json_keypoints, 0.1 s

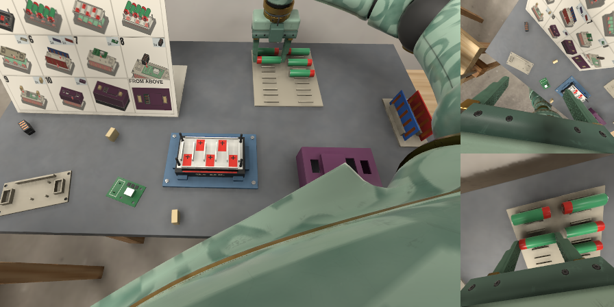R 541 -391 35, 0 -1 -100, -49 -87 0, 69. L 492 174 318, 0 0 -100, 0 -100 0, 110. Base. Head -29 62. Camera 117 -31 471, 41 -23 -88, -48 -88 0
{"right": {"points": [541.0, -390.0, 155.2, 563.0, -351.8, 35.0, 519.6, -429.7, 35.4]}, "left": {"points": [492.4, 173.6, 438.2, 492.3, 108.6, 318.2, 492.1, 238.6, 318.2]}, "base": [0.0, 0.0, 0.000], "head": [-0.501, 1.083]}

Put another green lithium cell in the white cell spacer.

{"right": {"points": [533.9, -381.3, 184.6, 552.1, -345.3, 64.4, 516.1, -418.8, 64.8]}, "left": {"points": [491.8, 173.9, 438.4, 491.8, 108.9, 318.5, 491.7, 238.9, 318.4]}}
